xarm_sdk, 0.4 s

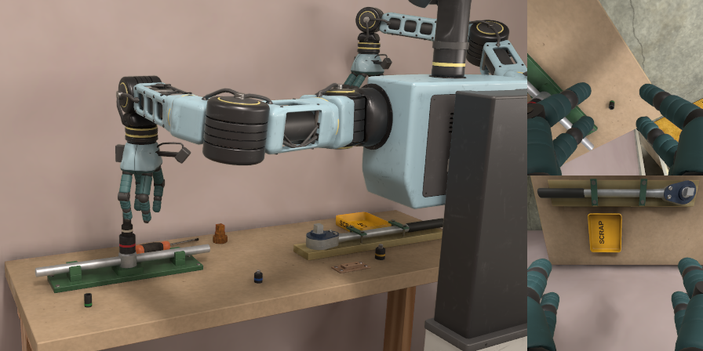R 538 -182 367, 0 0 -100, 0 100 0, 112, tips 19 -66 131, 19 66 131, -19 66 131, -19 -66 131. L 276 532 217, 4 -2 -100, -81 59 -4, 43, tips 18 30 131, 19 -30 131, -19 -29 131, -19 29 131. Base. Camera -878 911 568, 85 -47 -23, -48 -88 3
right.set_servo_cartesian([537.6, -182.1, 366.7, -179.9, -0.1, -180.0])
right.set_gripper_position(850)
right.move_thumb(18.6, -65.9, 131.1)
right.move_index(18.6, 65.7, 131.2)
right.move_middle(-18.6, 65.7, 131.2)
right.move_ring(-18.6, -65.7, 131.2)
left.set_servo_cartesian([275.6, 531.7, 216.8, -177.6, 0.7, -126.3])
left.set_gripper_position(329)
left.move_thumb(18.0, 29.6, 130.8)
left.move_index(18.6, -29.7, 131.2)
left.move_middle(-18.6, -29.1, 130.9)
left.move_ring(-18.6, 29.3, 130.9)
base.move(0.0, 0.0, 0.0)

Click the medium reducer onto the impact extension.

right.set_servo_cartesian([539.3, -183.8, 365.6, -179.9, -0.1, -180.0])
left.set_servo_cartesian([277.2, 530.1, 217.1, -177.7, 0.7, -126.3])
left.set_gripper_position(330)
left.move_thumb(18.1, 29.6, 130.8)
left.move_index(18.6, -30.1, 131.0)
left.move_middle(-18.6, -28.9, 131.0)
left.move_ring(-18.6, 28.8, 131.2)
base.move(1.1, -25.5, -6.2)
